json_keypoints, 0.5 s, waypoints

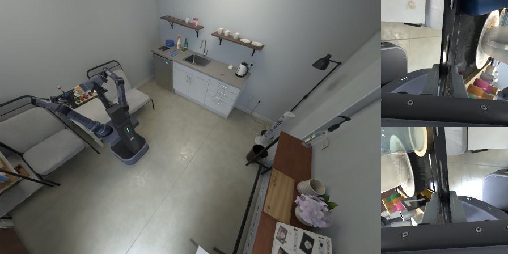R 439 -198 1058, 0 78 -62, -1 -62 -78, 16. L 438 213 1058, 1 -79 -62, 2 -62 79, 16. Base. Camera -1269 424 2167, 26 -55 -79, -84 -54 9
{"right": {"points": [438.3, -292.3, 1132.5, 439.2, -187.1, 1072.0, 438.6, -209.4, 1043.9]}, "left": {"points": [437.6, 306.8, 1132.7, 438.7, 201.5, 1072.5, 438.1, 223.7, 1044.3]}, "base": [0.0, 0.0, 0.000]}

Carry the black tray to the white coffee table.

{"right": {"points": [437.9, -288.3, 1135.3, 438.4, -184.6, 1073.1, 438.1, -202.9, 1049.7]}, "left": {"points": [437.5, 302.8, 1135.0, 438.2, 199.0, 1073.0, 437.9, 217.2, 1049.5]}, "base": [16.0, 0.0, -0.012]}
